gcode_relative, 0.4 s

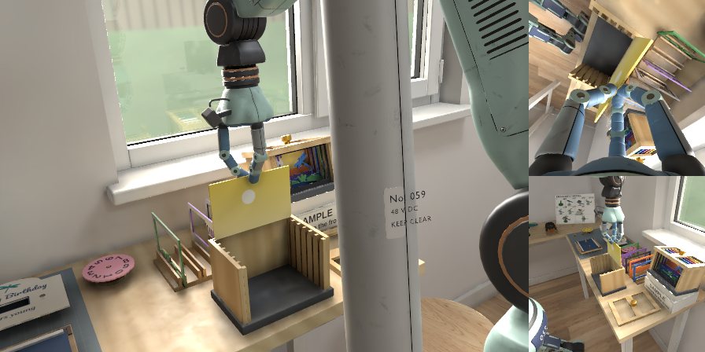R 372 218 222, -4 -1 -100, 95 30 -4, 0, tips 0 -9 146, 6 4 146, -5 4 146. Base. Camera -314 333 461, 92 -19 -33, -22 -97 -6

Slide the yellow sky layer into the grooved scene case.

G91 G1 X0.1 Y0.0 Z-7.6 A0.0 B0.0 C0.0 S5.6
